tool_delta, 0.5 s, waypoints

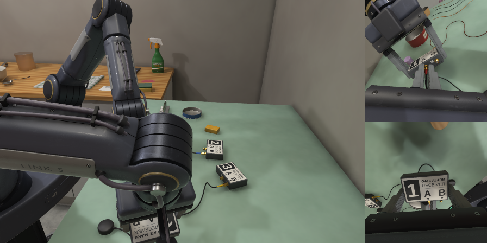R -51 360 311, -13 91 38, -95 -1 -31, 84. L -63 350 341, 28 41 -87, -83 56 -1, 8. Camera 467, 0 46 89, 100 -1 0

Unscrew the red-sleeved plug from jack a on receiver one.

R500500500500500500488 L502501499499500380493
